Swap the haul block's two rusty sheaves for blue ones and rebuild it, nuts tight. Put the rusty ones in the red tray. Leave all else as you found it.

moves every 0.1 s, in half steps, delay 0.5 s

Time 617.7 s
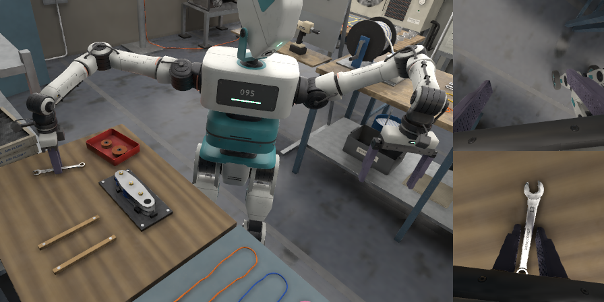C538 R373709477500600500465500594026e402630545 L634654425500600500401500511128e658590496

R540422515500500498540
R542418515500500498540
R540420515502500498540
R534436513502500500538
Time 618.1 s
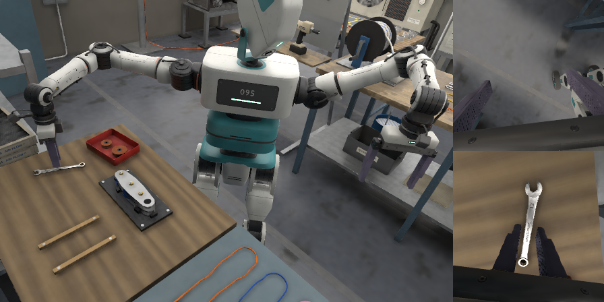C538 R374700477500600500465500594026e402630548 L634654425500600500401500511128e658590496

R525454509
R513476505500500498500
hold
hold
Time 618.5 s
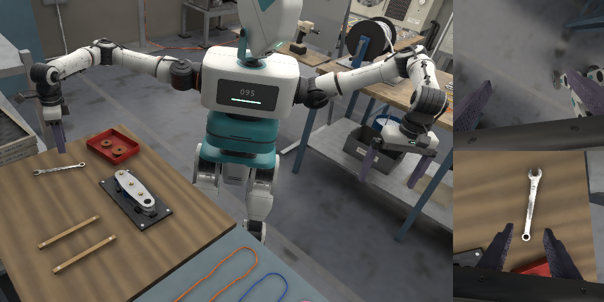C538 R383681480500600500465500594070e403628551 L634654425500600500401500511128e658590496

R500500500
R500500500
hold
hold
